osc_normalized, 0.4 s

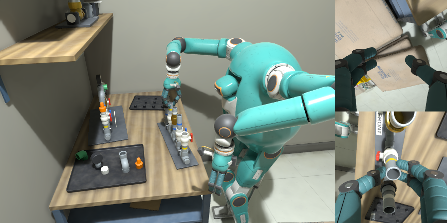R 407 -72 193, 6 2 -100, 95 31 7, 14, tips 0 -15 144, 12 16 146, -12 16 146. L 303 445 143, 0 -1 -100, -59 -80 1, 48, tips 0 33 145, 12 -32 146, -12 -32 147. Base. Camera 522 987 745, -8 -87 -49, -99 10 -3

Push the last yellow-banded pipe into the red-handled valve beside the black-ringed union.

[-0.001, -0.001, -0.028, 0.000, 0.000, 0.000, 0.99, 0.000, 0.012, -0.012, 0.000, 0.000, 0.000, 0.000, 0.011, 0.010, 0.000, 0.000, 0.000, 0.000, 0.000, 0.000, 0.24, 0.000, 0.000, 0.000, 0.000, 0.000, 0.000, 0.000, 0.000, 0.000, 0.000, 0.000, 0.000]
